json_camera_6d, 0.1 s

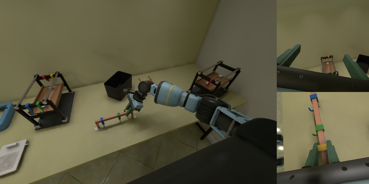R -72 124 675, -55 72 42, -34 -65 68, 20. L -488 -44 77, -23 -63 75, 91 13 39, 110. Base. Head -20 44. Camera 639, 0 -72 -70
{"right": {"position": [-0.072, 0.124, 0.675], "rotation": [-0.760, -0.235, -0.606, -0.340, -0.651, 0.679], "gripper": 0.020}, "left": {"position": [-0.488, -0.044, 0.077], "rotation": [0.343, -0.768, -0.542, 0.912, 0.132, 0.389], "gripper": 0.110}, "base": [0.000, 0.000, 0.000], "head": [-0.348, 0.769]}

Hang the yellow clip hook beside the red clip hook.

{"right": {"position": [-0.068, 0.114, 0.661], "rotation": [-0.761, -0.236, -0.605, -0.339, -0.650, 0.680], "gripper": 0.001}, "left": {"position": [-0.488, -0.044, 0.076], "rotation": [0.343, -0.768, -0.542, 0.912, 0.132, 0.389], "gripper": 0.110}, "base": [0.000, 0.000, 0.000], "head": [-0.348, 0.769]}
